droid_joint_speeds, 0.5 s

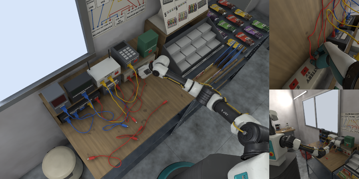R joints 26 52 63 54 -58 -92, 495 -689 866, 29 -67 -69, 63 67 -39, 0, tips 16 36 124, 16 57 126, 6 45 63, -10 41 57, -22 41 52. Torso joints 332. Base. Camera 502 107 1967, 2 -51 -86, -99 -12 5

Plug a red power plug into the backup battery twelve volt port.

[0.04, -0.01, -0.05, -0.01, 0.00, -0.03, 1.00, 0.000, 0.000, 0.000, 0.000, 0.000, 0.000, 0.000, 0.000, 0.000, 0.001, 0.003, -0.002, -0.001, 0.002, -0.001, 0.000, 0.000, 0.000, 0.000]
